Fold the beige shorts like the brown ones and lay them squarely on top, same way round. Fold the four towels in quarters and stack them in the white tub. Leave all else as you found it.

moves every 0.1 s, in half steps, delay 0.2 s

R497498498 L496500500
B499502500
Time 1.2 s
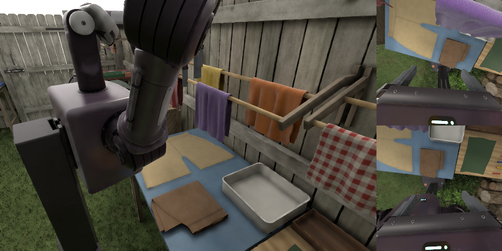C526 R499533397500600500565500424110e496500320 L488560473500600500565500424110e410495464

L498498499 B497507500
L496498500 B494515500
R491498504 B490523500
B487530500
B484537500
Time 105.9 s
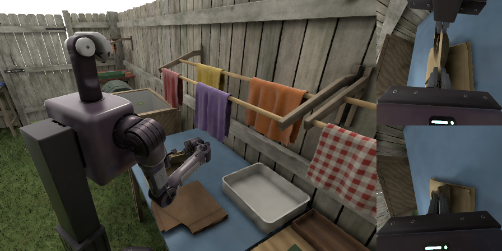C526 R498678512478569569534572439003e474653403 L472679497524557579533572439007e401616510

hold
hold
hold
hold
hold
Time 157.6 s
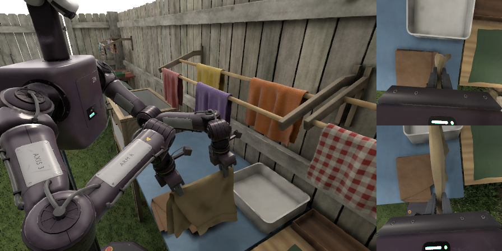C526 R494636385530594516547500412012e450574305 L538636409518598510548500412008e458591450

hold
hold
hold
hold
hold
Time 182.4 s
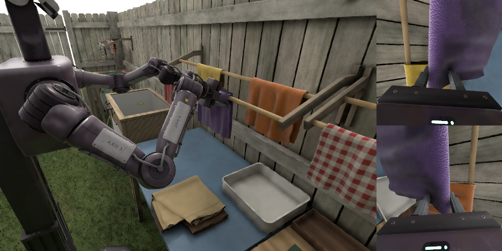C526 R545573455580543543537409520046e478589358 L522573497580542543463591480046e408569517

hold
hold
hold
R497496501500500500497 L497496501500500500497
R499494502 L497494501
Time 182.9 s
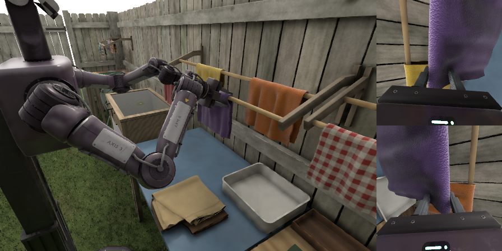C526 R545573455580543543537409520046e478589358 L522573497580542543463591480046e408569517

R499492502 L499492502
R499490502 L500492500500500500497
R498490499501500498497 L498492499
R498490499 L497492501500500500497
R498492499500500500497 L497490501
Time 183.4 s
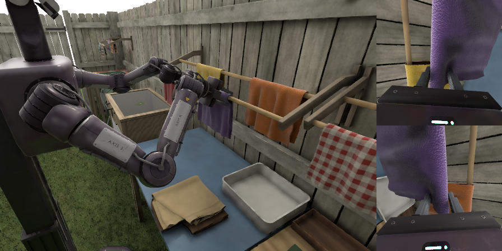C526 R546571455580542543537409520040e478589359 L523572497580542543463591480037e409569517

R499492502 L498490499500500500497
R497494501500500500497
L497498501500500500497
R497498498500500500497
L496498500500500500497
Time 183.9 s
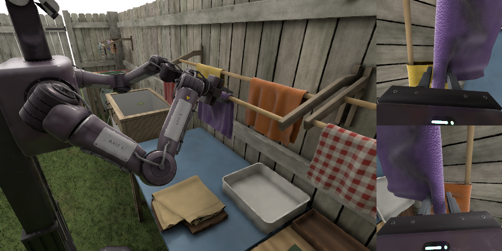C526 R546570456580542543537409520034e479589360 L523570497580542543463591480031e409569516

R496498500500500500497 L496496500
L496498500500500500497
R497498501500500500497 L496498500
R494496499 L494496499501500498497
R490492497500498500497 L490494497
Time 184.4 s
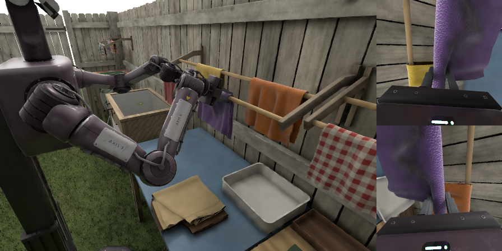C526 R546571455580542543537409520026e478589360 L523570497580543543462591480026e409569516

R487492495 L487492495500500500497
R483488493501500498497 L483490493
R482488492 L480488490500500500497
R479486492501500498497 L478488489
R479486492 L478488489
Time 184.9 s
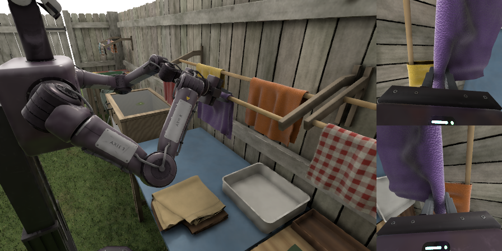C526 R545570455579542543537409520024e478590360 L522570497579543543462590480023e409571516

R481488493 L481488489
R484490495 L485490491
R489492496500500500500 L488492493
R490492497 L490492494
R489492496 L488492493
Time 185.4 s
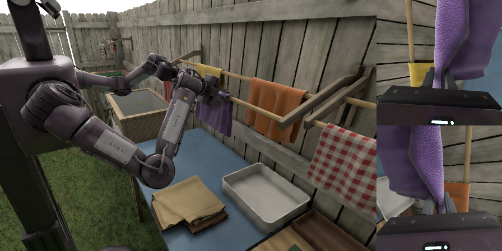C526 R543569454579542544537409520023e477591361 L520569496579542544463591480023e409572515

R487490495 L486492492
R485490494 L485490491
R485490494 L485490491
R485490494 L485492491
R485490494 L486492492
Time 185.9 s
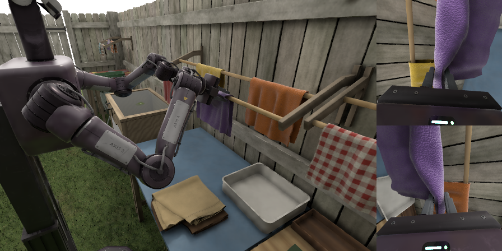C526 R542568453579542543537409520024e476592362 L519568495579542544463591480023e410574514

R487490495 L486492492
R489492496500500500497 L488492493498500499497
R492494498500500500497 L492494498498500499497
R497498501500500500497 L496498500500500500497
R497500501500500500497
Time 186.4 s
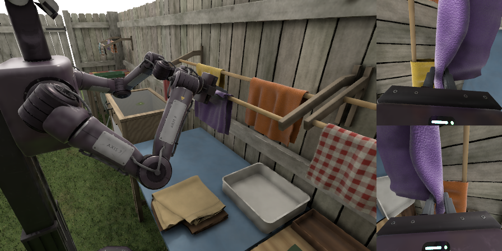C526 R539567452580542544537409520019e475593364 L517567494580542543463591479021e410575513

R494498499500500500497 L495498497500500500497
R492496498500500500497 L492496498
R492494498500500500497 L490494497500500500497
R490492497500500500497 L489492496
R489490496500500500497 L487492495500500500497
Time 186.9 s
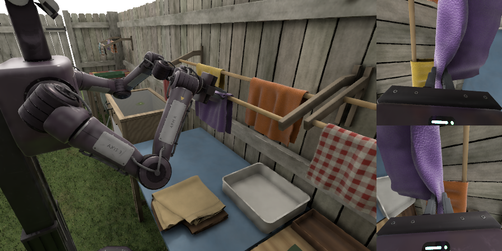C526 R539567452579542544537409520012e474594365 L516566494580542543463591480012e410576512

R487490495 L487492495
R490492494500500500497 L489492496500500500497
hold
hold
R496498500
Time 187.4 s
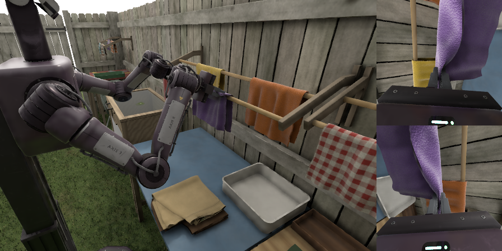C526 R537565451579542544537409520006e473596368 L514565493580542543463591479006e411578510

hold
hold
hold
hold
hold
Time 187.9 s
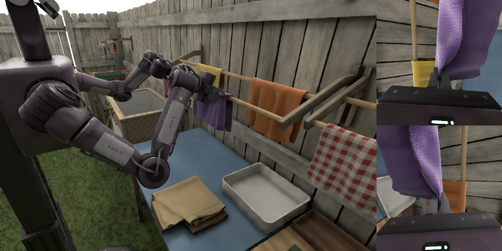C526 R537565451579542544537409520006e473596368 L514565493580542543463591480006e411578510

R496498500498500499497 L497496498501500498497
Le501468517
R497496498 Le506450522
Le505438526
Le503432527
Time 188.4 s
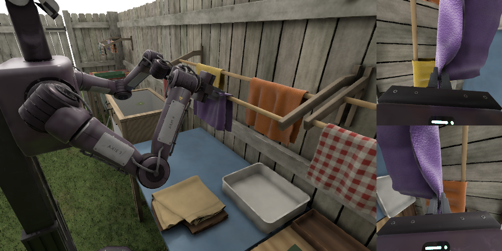C526 R537565451580542543537409521006e473596368 L515565493580541544464591480006e411573512

L494498499e499430525
Le497428524
Le495422520
Le494424515
Le494424510
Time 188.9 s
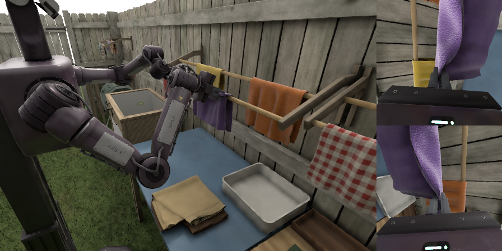C526 R537565451580542543537409520005e473596368 L514565493580541544464591480005e411555518

Le492426505
Le496430500
Le494428494
Le493426489
Le493428484
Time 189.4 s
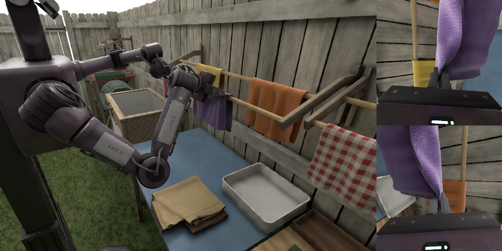C526 R537565451580542543537409521005e473596368 L514565493580542543464591480005e409534519

R496494500 L497494498e494430478
R494474499499500502500 L494474499498500503500e493436477
R495450497498500503500 L492454498497500505500e491456483
R491440499498500503500 L489444498497500505500
R487444499497502505500e465488610 L488444500497500505500
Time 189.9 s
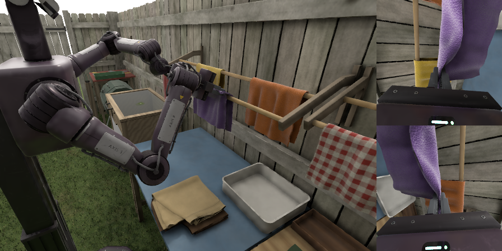C526 R538560450579544543538410521005e470597380 L514560492579544543462590479005e407516514

R486446496497502505500e469480588 L488446497497500505500
R483448493497500505500e481472568 L486450492e492472486
R486450489498500503500 L487452490500500504500e488462481
R485454486498500503500e497472536 L486454489499500506500e484458479
R482458487498500503500e500476523 L483458490497500505500e483460481
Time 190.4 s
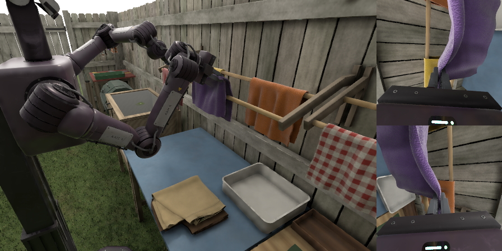C526 R535546450577549542543413523005e461592405 L512546492577548542458588477005e403508511

R478460489498500503500e502480515 L480460490e481462482
R473464491e502484513 L474464489499500502500e478464482
R467464490497502501500e502486513 L466466487498500503500e473464482
R462466486e501488510 L460466485e468464483
R458468484499500502500e500490507 L457468486e467466485
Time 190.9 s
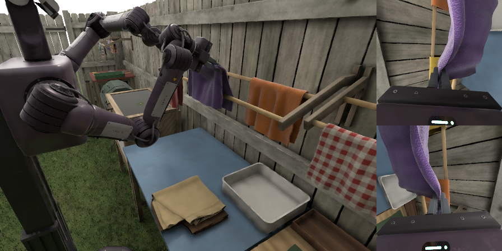C526 R529536447576551541545414524005e460586412 L506536489576551541455586476005e396497507

R456472483498500503500e501492505 L458472484499500502500e469470486
R461476484e519502479 L460478485e470474487
R469484489499500502500e536512454 L467484490e477482488
R483494493e526510464 L483492493499500502500
Re509504489
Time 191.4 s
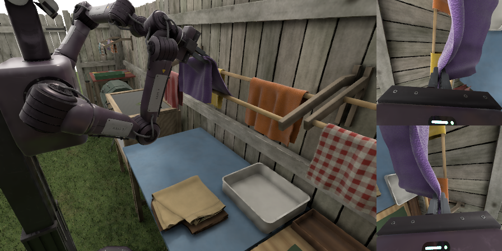C526 R518529443575553540546415525005e463586409 L495530485575552540454585475005e386488503

hold
hold
L496496500
hold
L493496496
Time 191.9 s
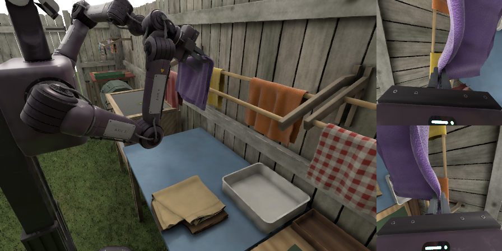C526 R519530443575553540546415526005e464587408 L495530485575553540454585475005e386488503

Re505502491
R498498496
hold
L498498499
hold
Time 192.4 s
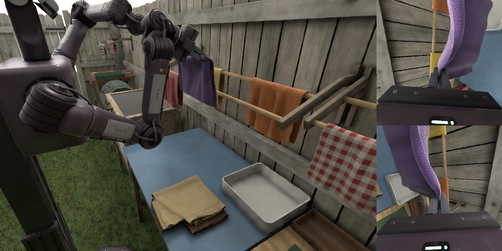C526 R518529443575553540546415525005e464587407 L495529485575553540454585475005e386488503

hold
hold
B500503500
B501511500
B502522499
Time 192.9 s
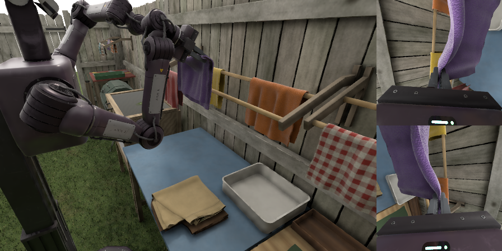C526 R518529443575553540546415525005e464587407 L495529485575553540454585475005e386488503

B503533499
B503541499
B504548500
B504553499
B505556499
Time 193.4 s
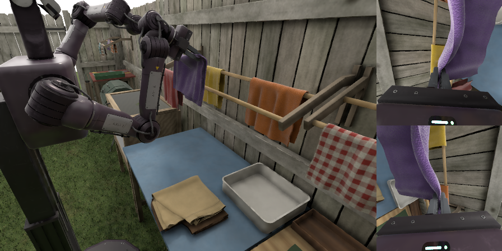C526 R510529460575553540546415525005e456587424 L487529502575553540454585475005e378488521

B505556499
B505555499
B504553499
B504549499
B503542499
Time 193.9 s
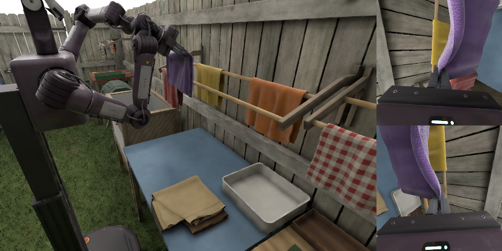C526 R498529487575553540547415525005e444587451 L475529530575553540453585475005e366488548

B503535499
B502525499
R503500488 B501515500
hold
hold
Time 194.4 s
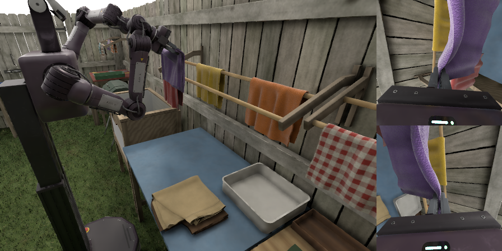C526 R490529504575553539547415525005e437587467 L468529546575553539454585475005e360488563

hold
hold
hold
hold
hold
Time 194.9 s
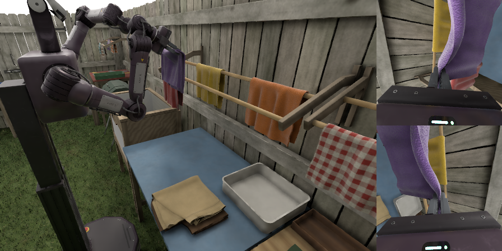C526 R491529502575553540547415525005e437587466 L468529544575553540453585475005e359488563

hold
hold
L499498495
R498500496 L498500496
R497508498e501510498 L497508498e504512500
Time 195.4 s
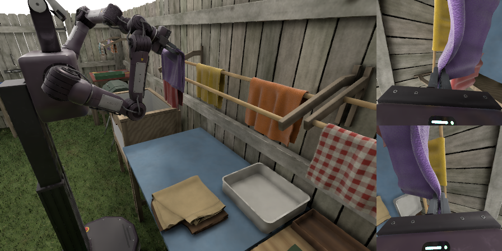C526 R491529503575553540547415525005e437587467 L468529545575553540453585475005e359488564

R497522501e501524498 L497522501e504526500
R497536501e501536498 L497536501e504538500
R498546499e500546496 L498546499e506544501
R498550499e497550493 L497550498e507546504
R497542498e499542497 L497542498e505542503
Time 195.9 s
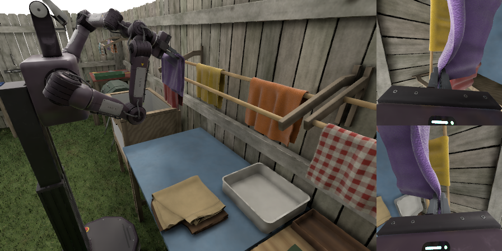C526 R491537503575553540547415525005e436594466 L468537545575553540453585475005e359495564

R497536498e500538500 L497536498e504540500
R497534498e503538499 L497536498e504540500
R497534498e503536499 L497534498e503540499
R497536498e503538499 L497536498e503540499
R498540499e501540498 L497538498e504542500
